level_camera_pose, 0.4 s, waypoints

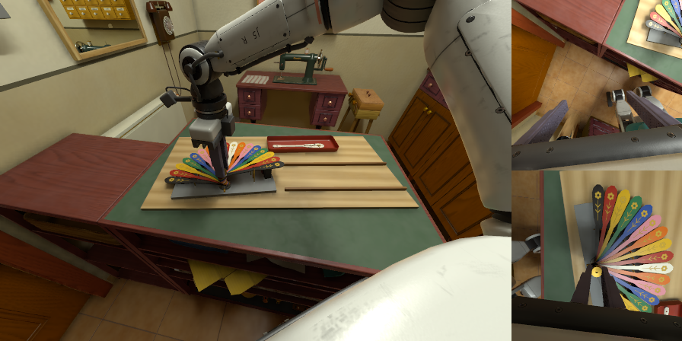R -94 338 354, 0 100 0, 21 0 98, 20. L -408 140 78, 0 100 0, 91 0 41, 128. Base. Head -24 44. Camera 431, 0 69 72, 100 0 0
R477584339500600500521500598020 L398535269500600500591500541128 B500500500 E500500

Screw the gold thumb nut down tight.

R477584339500600500521500598034 L398535270 E501500
